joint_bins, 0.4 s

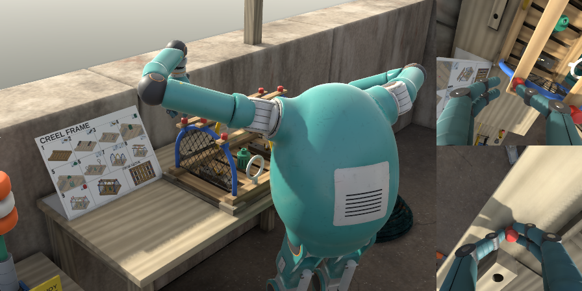R joints 78 70 -87 98 88 -66 -27, 454 -307 12, -1 1 -100, 31 95 1, 12, tips 0 -14 144, 12 14 146, -12 17 146. L joints 81 104 -58 112 -70 95 -99, 361 408 277, 0 -2 -100, -64 -77 1, 25, tips 0 19 142, 12 -23 146, -12 -23 147. Torso joints 478. Base. Camera -1252 739 955, 86 -25 -44, -28 -96 0

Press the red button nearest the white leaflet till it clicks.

127 130 128 130 128 129 128 0 128 128 128 128 128 128 128 128 128 135 128 135 125 133 140 130 68 128 131 129 128 128 128 128 128 128 128 128 128 128
